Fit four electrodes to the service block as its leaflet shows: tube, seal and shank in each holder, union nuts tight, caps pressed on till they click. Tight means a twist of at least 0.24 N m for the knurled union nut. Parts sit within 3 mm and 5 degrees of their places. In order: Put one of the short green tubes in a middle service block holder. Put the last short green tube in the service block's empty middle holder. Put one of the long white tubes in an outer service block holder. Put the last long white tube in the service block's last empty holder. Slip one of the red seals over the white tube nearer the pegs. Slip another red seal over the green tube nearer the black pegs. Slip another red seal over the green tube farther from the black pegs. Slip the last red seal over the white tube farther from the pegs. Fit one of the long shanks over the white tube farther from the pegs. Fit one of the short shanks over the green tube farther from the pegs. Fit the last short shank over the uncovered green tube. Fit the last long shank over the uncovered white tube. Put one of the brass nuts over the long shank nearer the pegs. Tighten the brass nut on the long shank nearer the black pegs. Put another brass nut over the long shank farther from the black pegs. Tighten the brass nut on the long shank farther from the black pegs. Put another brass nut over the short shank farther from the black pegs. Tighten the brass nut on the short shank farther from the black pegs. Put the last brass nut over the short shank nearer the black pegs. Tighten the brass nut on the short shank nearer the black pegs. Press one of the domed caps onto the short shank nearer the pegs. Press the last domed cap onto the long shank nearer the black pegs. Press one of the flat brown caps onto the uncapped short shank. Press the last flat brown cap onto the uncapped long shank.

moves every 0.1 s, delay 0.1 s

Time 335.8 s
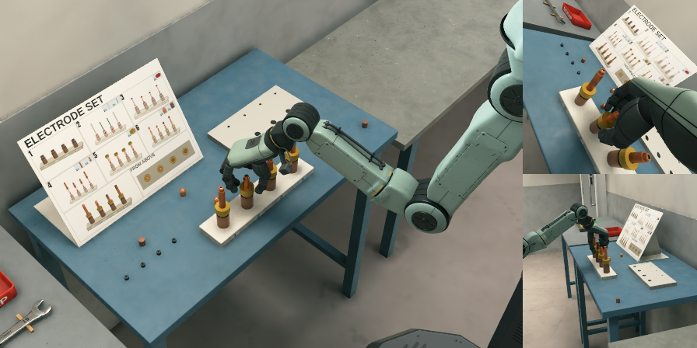C547 R493826541500600500402500518040t519526648i531585650m508586650r487549579e595798503

R500500500499464500500
R500500500499462500500
R500500500500460499500t500501500i500499500m500498500
R500500500500459499500t500504500i500495500m500495500
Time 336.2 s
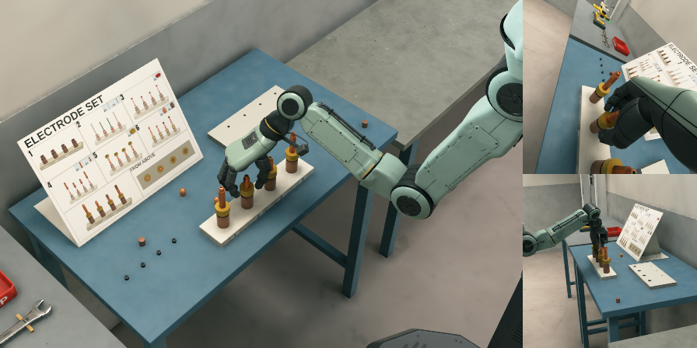C547 R493827541500600500407500464040t519526648i531585650m508586650r487548580e588795511

R499499500499461500500t500504500m500495500
R500499500498475500500t500504500i500495500m500495500
R501499500499491499500t500500501i500495500m500495500
Rt500499500i499500500m500495500
